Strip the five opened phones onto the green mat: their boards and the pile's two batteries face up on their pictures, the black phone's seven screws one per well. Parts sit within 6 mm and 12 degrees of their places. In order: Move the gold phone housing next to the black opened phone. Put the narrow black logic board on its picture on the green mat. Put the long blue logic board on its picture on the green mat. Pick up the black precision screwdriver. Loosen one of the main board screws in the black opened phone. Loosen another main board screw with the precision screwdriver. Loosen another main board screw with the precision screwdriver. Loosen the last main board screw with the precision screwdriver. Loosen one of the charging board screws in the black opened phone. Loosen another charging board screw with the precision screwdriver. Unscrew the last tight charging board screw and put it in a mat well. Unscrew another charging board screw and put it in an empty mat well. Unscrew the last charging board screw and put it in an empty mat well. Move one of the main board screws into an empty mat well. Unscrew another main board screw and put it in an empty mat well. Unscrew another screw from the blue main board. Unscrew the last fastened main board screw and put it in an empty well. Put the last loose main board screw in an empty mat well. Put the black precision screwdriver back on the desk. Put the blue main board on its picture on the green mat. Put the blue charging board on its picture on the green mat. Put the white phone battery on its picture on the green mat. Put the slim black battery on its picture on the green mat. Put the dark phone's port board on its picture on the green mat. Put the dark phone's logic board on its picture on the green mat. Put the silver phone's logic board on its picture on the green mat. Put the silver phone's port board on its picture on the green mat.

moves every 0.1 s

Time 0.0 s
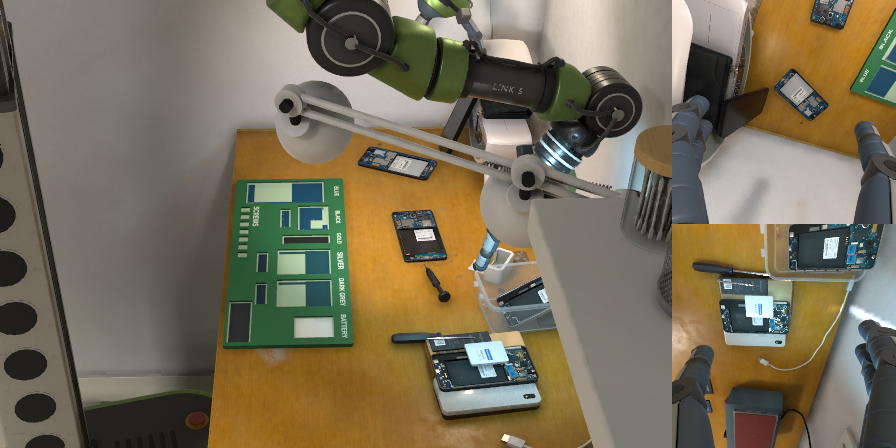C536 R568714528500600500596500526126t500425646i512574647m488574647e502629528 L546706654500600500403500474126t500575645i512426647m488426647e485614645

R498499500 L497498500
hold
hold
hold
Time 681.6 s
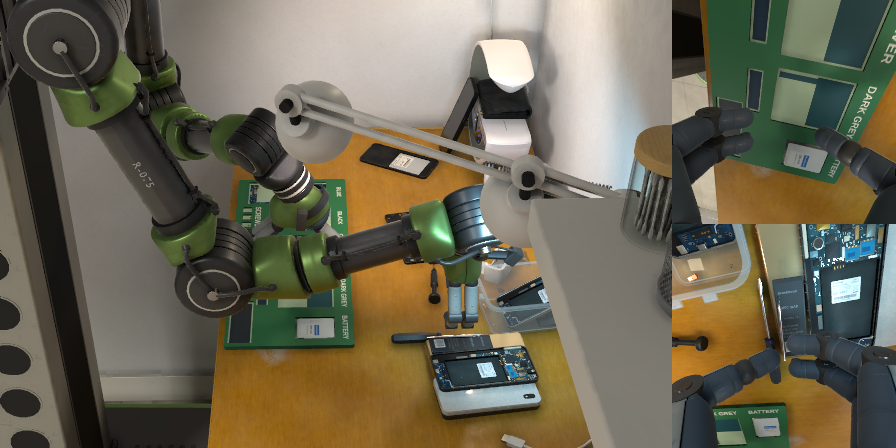C536 R544749534500600500505500400005t500488629i512511631m488511631e461710514 L483749563487599498599513510049t500534630i512468631m488468630e422716628

R499508500
hold
hold
hold
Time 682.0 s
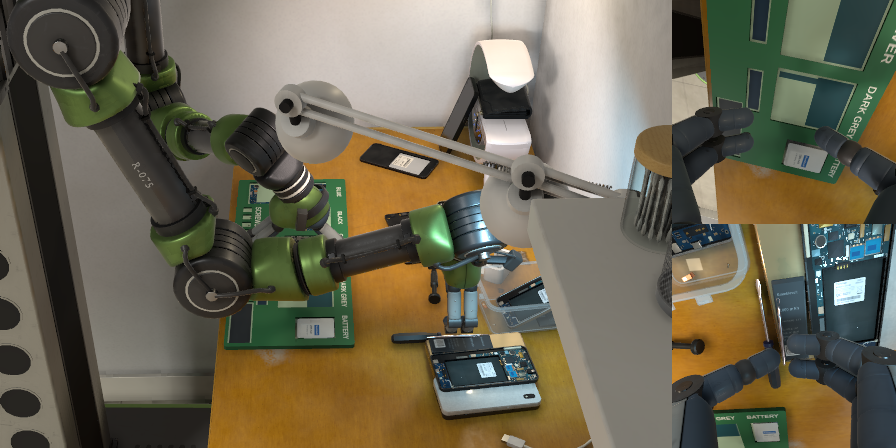C536 R544750534500600499505500400005t500488629i512511631m488511631e460710514 L483749563487599498599513510049t500534630i512468631m488468630e422716628

R499506501
R499513501
R499518501501501500500
R500518501
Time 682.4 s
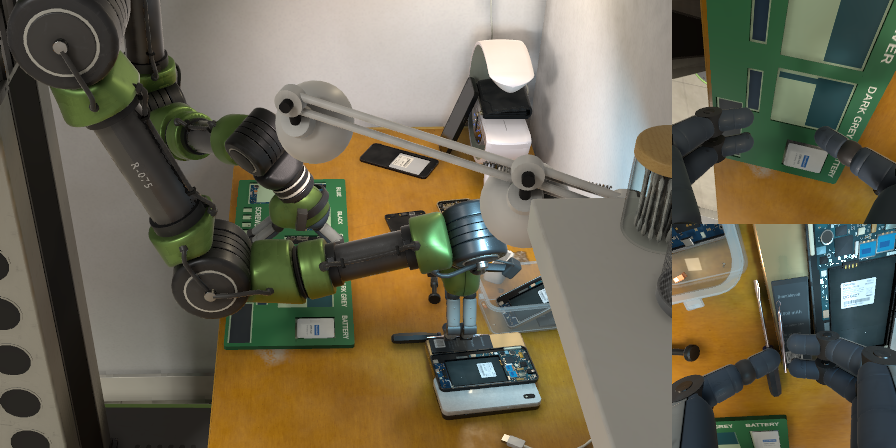C536 R544755534500600500505500400005t500488629i512511631m488511631e460710514 L483749563487599498599513510049t500534630i512468631m488468630e422716628

R500515501
R499511501
R499508501
R499506500
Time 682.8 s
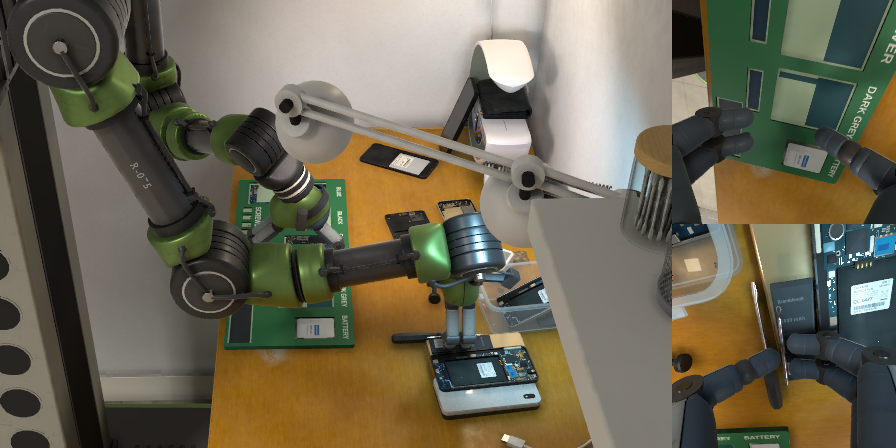C536 R544759535500600500504500400005t500488629i512511631m488511631e459711514 L483749563487599498599513510049t500534630i512468631m488468630e422716628

R499504500
hold
hold
hold
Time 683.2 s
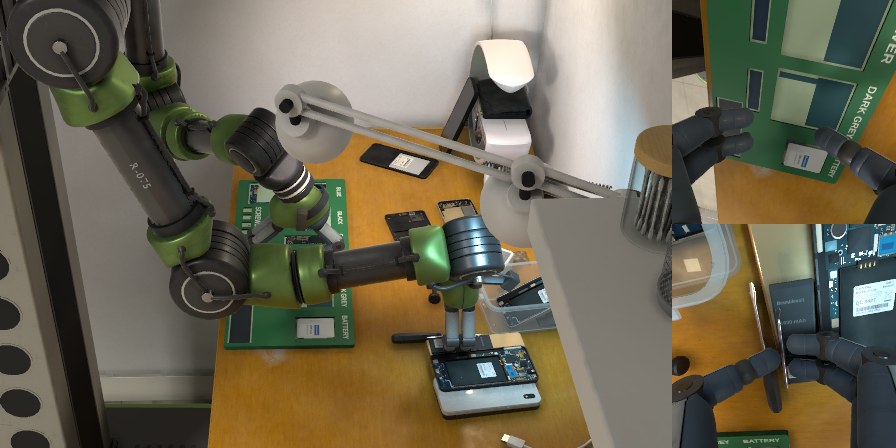C536 R544760535500600500504500400005t500488629i512511631m488511631e459711514 L483749563487599498599513510049t500534630i512468631m488468630e422716628

R499501500
R499502500
hold
hold
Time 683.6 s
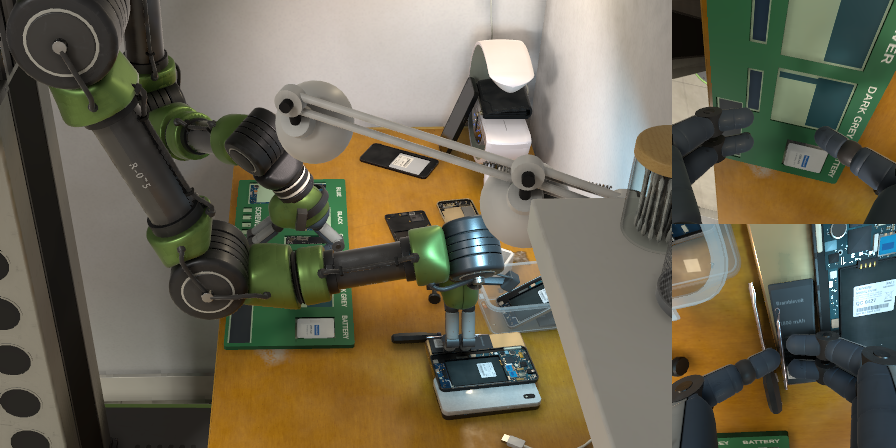C536 R544760535500600500504500400005t500488629i512511630m488510630e459711514 L483749563487599498599513510049t500534630i512468631m488468630e422716628

Rt500504500i500496500m500496500
Rt500505500
R499501501t500505500i500496501m500496501
Rt500502500i500499501m500499501
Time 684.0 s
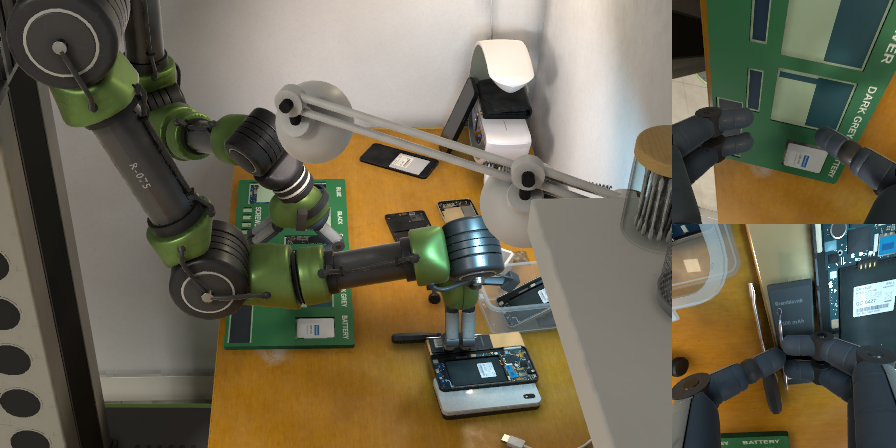C536 R544760535500600500504500400000t500493630i512507630m488506630e459711514 L483749563487599498599513510049t500534630i512468631m488468630e422716628

Rt500502499i500499500m500499500
Rt500502498i500499499m500499499
Rt500503498i500498499m500498499
hold
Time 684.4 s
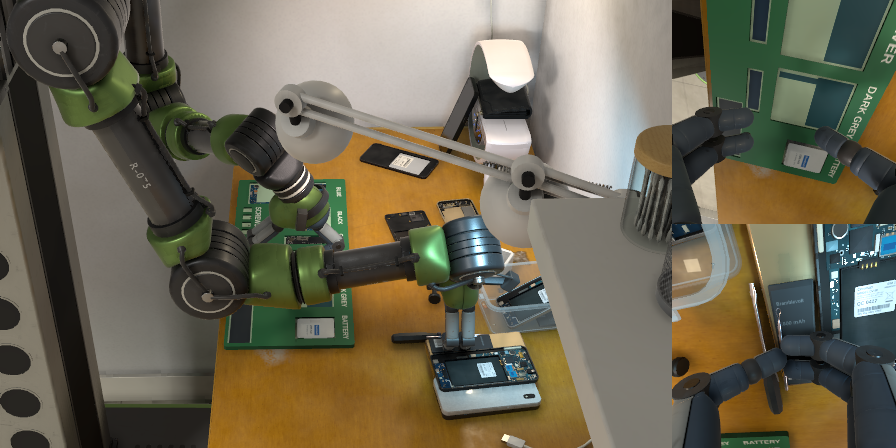C536 R544760535500600500504500400000t500493629i512506630m488506630e459711514 L483749563487599498599513510049t500534630i512468631m488468630e422716628

Rt500502499
hold
hold
R499498500
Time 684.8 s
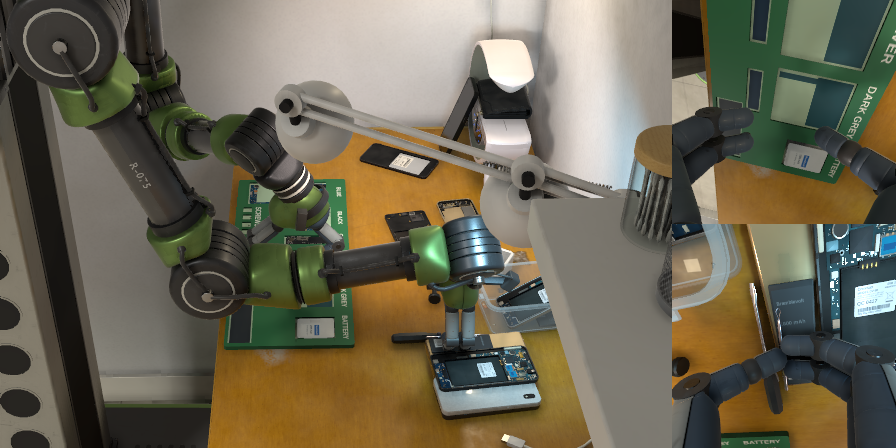C536 R544760535500600500504500400000t500493629i512506630m488506630e459711514 L483749563487599498599513510049t500534630i512468631m488468630e422716628

R499496500
R499494500
R499491500
R499486500
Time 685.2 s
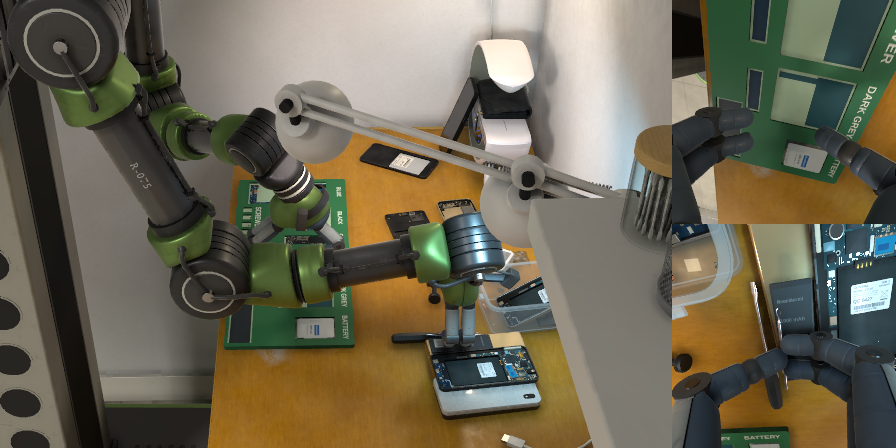C536 R544758535500600500504500400000t500494628i512506630m488506630e459711514 L483749563487599498599513510049t500534630i512468631m488468630e422716628

R499482500
R499485500
hold
hold
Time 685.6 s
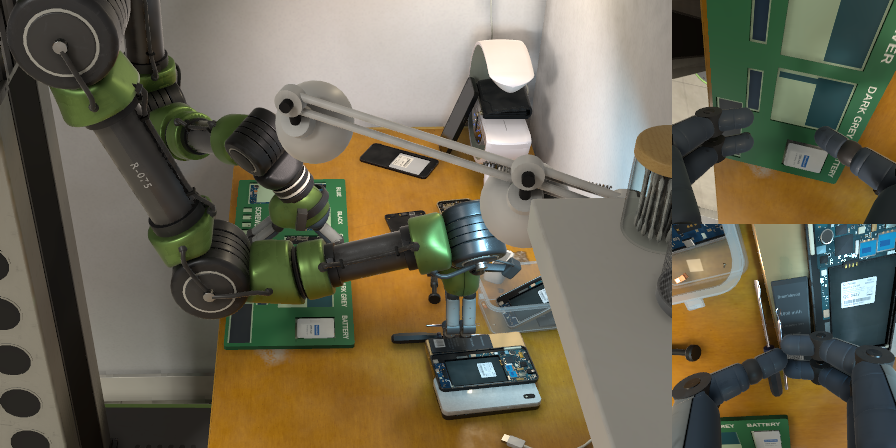C536 R544754535500600500504500400000t500494628i512506630m488506630e459711514 L483749563487599498599513510049t500534630i512468631m488468630e422716628

hold
hold
R500498499 L503499499500492500500t500491500i500508500m500509500
R501498496500502499500t500501501 L507499497500483499500t500498500i500501500m500501500
